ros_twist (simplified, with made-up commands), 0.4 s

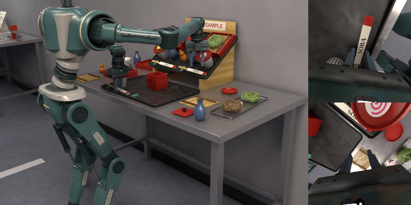R 532 -371 168, 0 1 -100, 77 -64 0, 45. L 273 -20 22, -1 6 -100, -100 0 1, 28. Base. Camera -827 -1615 606, 61 72 -33, 75 -66 -3

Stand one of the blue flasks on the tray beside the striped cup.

right_twist: {linear: {x: 0.000, y: 0.000, z: 0.000}, angular: {x: 0.00, y: 0.00, z: 0.00}}
right_gripper: {position: 0.045}
left_twist: {linear: {x: 0.005, y: 0.022, z: 0.143}, angular: {x: 0.02, y: -0.01, z: -0.02}}
left_gripper: {position: 0.028}
cmd_vel: {linear: {x: 0.000, y: 0.000}, angular: {z: 0.000}}
